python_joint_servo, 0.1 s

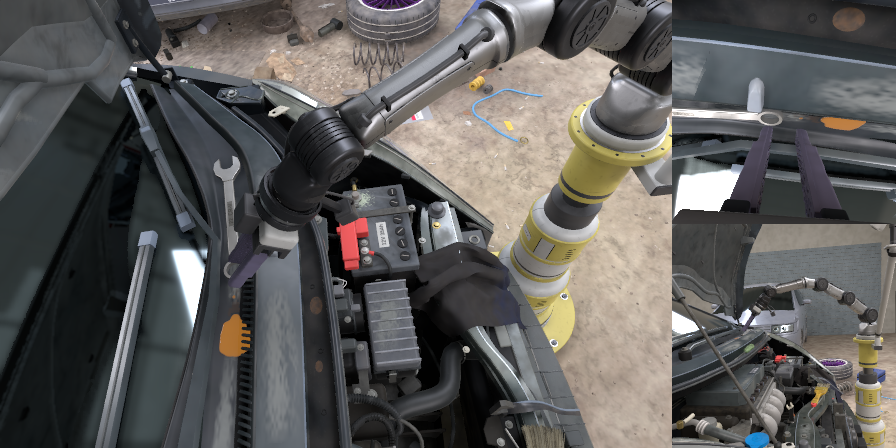R joints -26 54 0 46 -19 46 31, 691 278 997, 61 4 -79, -7 100 0, 26. Camera 528 547 1458, 5 -57 -82, -99 8 -11
arm.servo_j([-0.458, 0.947, 0.005, 0.804, -0.333, 0.794, 0.549])
arm.gripper.move(0.026)

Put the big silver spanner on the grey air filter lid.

arm.servo_j([-0.451, 0.992, 0.003, 0.764, -0.331, 0.787, 0.543])
